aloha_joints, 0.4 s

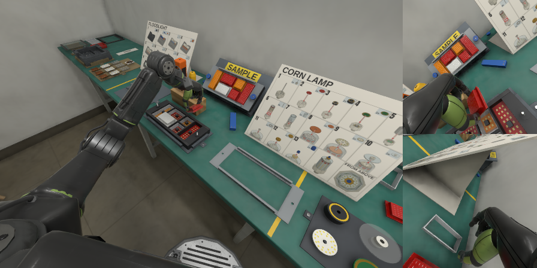R joints 59 61 -29 38 92 -83 -88, 510 -604 67, 17 -12 -98, 63 78 2, 38, tips 15 10 125, 15 83 126, 6 43 74, -10 40 66, -22 39 60. L joints 57 24 -30 84 51 -87 -5, 598 154 111, 0 0 -100, -81 58 0, 25, tips 14 -18 124, 14 -72 125, 6 -45 63, -10 -43 56, -22 -41 51. Torso joints 346. Base. Head 12 48. Camera 100 14 509, 65 14 -75, 21 -98 0
[0.996, 0.425, -0.530, 1.465, 0.898, -1.517, -0.085, 0.26, 0.014, -0.018, 0.124, 0.014, -0.072, 0.125, 0.006, -0.045, 0.063, -0.010, -0.043, 0.056, -0.022, -0.041, 0.051, 1.037, 1.072, -0.506, 0.659, 1.597, -1.455, -1.543, 0.40, 0.015, 0.010, 0.125, 0.015, 0.083, 0.126, 0.006, 0.043, 0.074, -0.010, 0.040, 0.066, -0.022, 0.039, 0.060, 0.346, 0.000, 0.000, 0.000, 0.210, 0.839]

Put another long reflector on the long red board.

[0.997, 0.425, -0.530, 1.465, 0.898, -1.518, -0.084, 0.10, 0.016, -0.036, 0.121, 0.018, -0.053, 0.121, 0.006, -0.045, 0.062, -0.010, -0.043, 0.055, -0.021, -0.041, 0.052, 0.997, 1.058, -0.493, 0.639, 1.607, -1.424, -1.576, 0.40, 0.015, 0.010, 0.125, 0.015, 0.083, 0.126, 0.006, 0.043, 0.074, -0.010, 0.040, 0.067, -0.021, 0.039, 0.060, 0.346, 0.000, 0.000, 0.000, 0.211, 0.839]
